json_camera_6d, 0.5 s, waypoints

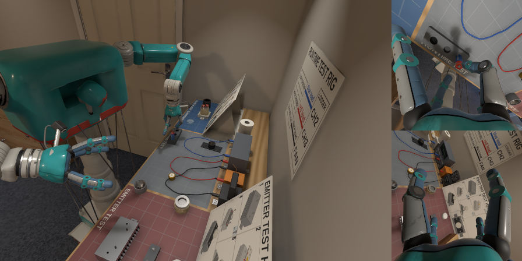R -222 84 472, 85 11 51, 42 45 -79, 126, tips 0 -73 123, 72 0 123, 0 72 123, -72 0 123. L -118 -25 998, -6 81 58, 92 27 -28, 30, tips 0 22 123, 96 0 109, 0 -22 123, -93 0 111. Base. Camera 664, 5 -81 -58
{"right": {"position": [-0.222, 0.084, 0.472], "rotation": [0.319, -0.888, -0.332, 0.419, 0.446, -0.791], "gripper": 0.126, "thumb": [0.000, -0.073, 0.123], "index": [0.072, 0.000, 0.123], "middle": [0.000, 0.072, 0.123], "ring": [-0.072, 0.000, 0.123]}, "left": {"position": [-0.118, -0.025, 0.998], "rotation": [0.381, -0.523, 0.763, 0.923, 0.268, -0.277], "gripper": 0.030, "thumb": [0.000, 0.022, 0.123], "index": [0.096, 0.000, 0.109], "middle": [0.000, -0.022, 0.123], "ring": [-0.093, 0.000, 0.111]}, "base": [0.000, 0.000, 0.000]}

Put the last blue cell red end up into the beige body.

{"right": {"position": [-0.222, 0.084, 0.472], "rotation": [0.319, -0.888, -0.332, 0.419, 0.446, -0.791], "gripper": 0.126, "thumb": [0.000, -0.073, 0.123], "index": [0.072, 0.000, 0.123], "middle": [0.000, 0.072, 0.123], "ring": [-0.072, 0.000, 0.123]}, "left": {"position": [-0.122, -0.017, 0.996], "rotation": [0.371, -0.519, 0.770, 0.927, 0.260, -0.272], "gripper": 0.030, "thumb": [0.000, 0.021, 0.123], "index": [0.097, 0.000, 0.109], "middle": [0.000, -0.022, 0.123], "ring": [-0.096, 0.000, 0.108]}, "base": [0.000, 0.000, 0.000]}
